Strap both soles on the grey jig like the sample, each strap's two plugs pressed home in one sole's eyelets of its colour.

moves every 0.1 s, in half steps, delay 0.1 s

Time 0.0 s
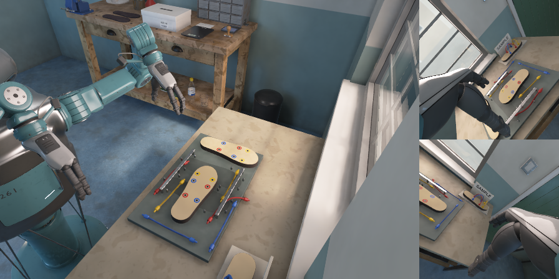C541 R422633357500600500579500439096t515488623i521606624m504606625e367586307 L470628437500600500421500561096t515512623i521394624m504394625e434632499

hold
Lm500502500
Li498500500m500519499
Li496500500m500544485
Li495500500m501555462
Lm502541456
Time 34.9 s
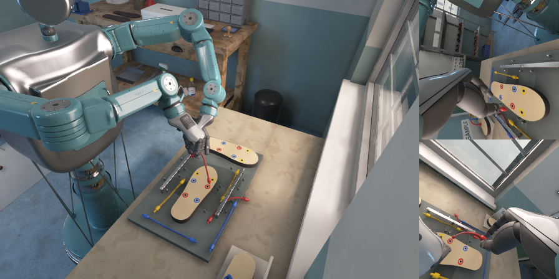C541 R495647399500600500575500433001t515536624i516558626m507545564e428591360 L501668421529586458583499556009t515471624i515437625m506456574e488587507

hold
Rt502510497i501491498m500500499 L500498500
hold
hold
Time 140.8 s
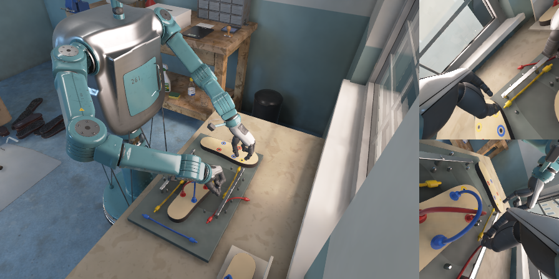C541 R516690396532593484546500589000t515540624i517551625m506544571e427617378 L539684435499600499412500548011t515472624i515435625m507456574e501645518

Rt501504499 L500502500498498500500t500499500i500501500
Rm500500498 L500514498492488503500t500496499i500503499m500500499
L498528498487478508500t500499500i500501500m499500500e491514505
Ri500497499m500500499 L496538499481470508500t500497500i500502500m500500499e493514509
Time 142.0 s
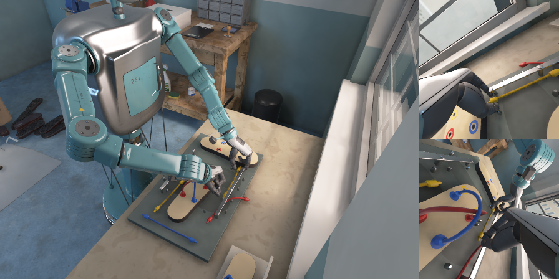C541 R516690396532593484546500589000t515539624i517550625m506544568e427617378 L538699433495598482403500525008t515470624i516435625m506456575e498648519

Rt500503498i500499499
Rt501503499m500500501
Rt501504499i501500500 L500502500t500498500i500502500
Lt500495500i500503500
Rm500500499 L500504500i500503500
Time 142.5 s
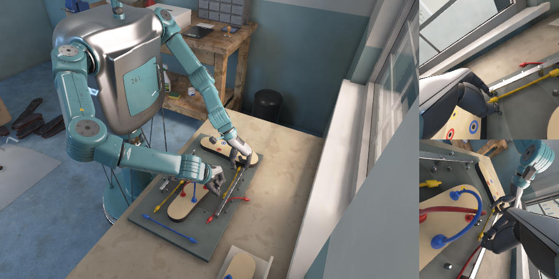C541 R516690396532593484546500589000t514537624i518548625m506544569e427617378 L538699433495598482403500525008t515470624i516436625m506456574e498648519

Ri500501500 L500502500t500495500i500504500
Lt500495500
Lt500494499i500504500
Lt500493499i500504500
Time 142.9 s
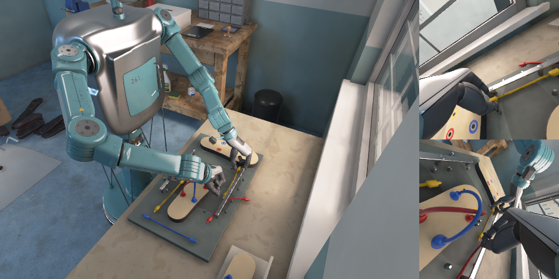C541 R516690396532593484546500589000t515538624i518548625m506544568e427617378 L538699433495598482403500525003t515466625i516440625m506456574e498648519

Lt500497499i500501500
Lt500494498i501505498m500500499
Ri500502500 Lt500491497i501508497m500500497
Rt500504498
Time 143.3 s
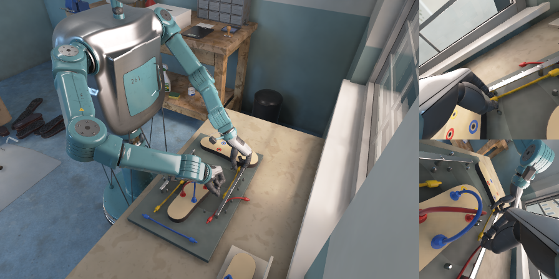C541 R516690396532593484546500589000t515538624i518548625m506544568e427617378 L538699433495598482403500525001t515465625i516441625m506456574e498648519

Ri500502500 Li501507498m500500497
Lm500500497
Ri500502500 L499498504m500500497
Ri500502500 L497494506
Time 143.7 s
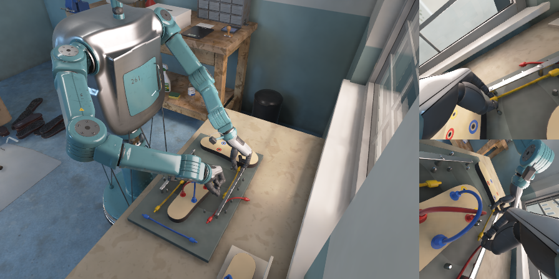C541 R516690396532593484546500589000t514538624i518548625m506544568e427617378 L538699433495598482403500525001t515464624i516441625m507456570e498648519

Ri500502500 L497490508m500500497
Rt500503499i500502500 L499486510
Ri500502500 L499480508
Ri500502500 L497472506t501492498m500500497
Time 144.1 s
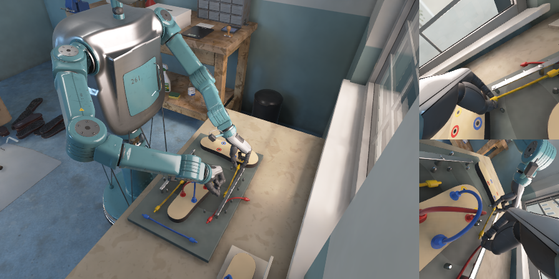C541 R516690396532593484546500589000t514537624i518548625m506544568e427617378 L537696435495598482403500525000t515464624i516441625m507456567e499649521

Ri500502500 L495464505
R498496500i500502500 L494456501500504500500
R493484505500496502500i500502500 L491440493500508500500m500499498
R485468512502492504500i500502500 L488428485502512500500
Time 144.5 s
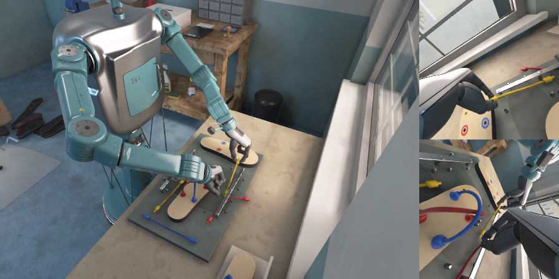C541 R516688396532594484545500589000t514537624i518548625m506544568e427616378 L536686435495598482404500527000t515463625i516441625m507455564e501647522

R474448519503484508500i500502500 L484432482502516500500
R465432529503478508500i500502500e484458484 L479442480500516500500
R452426536503470508500i500502500e476456483 L470454484500514500500e509484491
R441430546503464506500i500502500e470464484 L460456487500514500500e507484493
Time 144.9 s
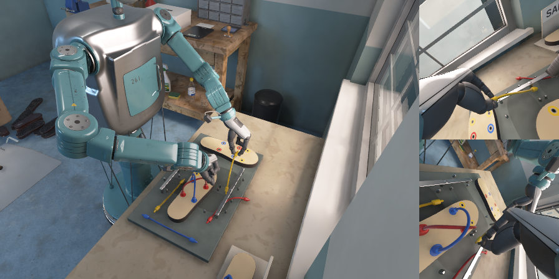C541 R510678401529595489534500594000t514537624i518548625m506544568e424611376 L533675431493598483407500536001t515463625i516441625m507455563e503644520

R432442553502460502500i500502500e466474486 L452442490500522500500
R427456556500458498500i500502500 L445430495500528500500
R427478556498462486500i500502500 L438432502502530500500
R432496551500468470500i500502500 L434446504502530500500t501493498
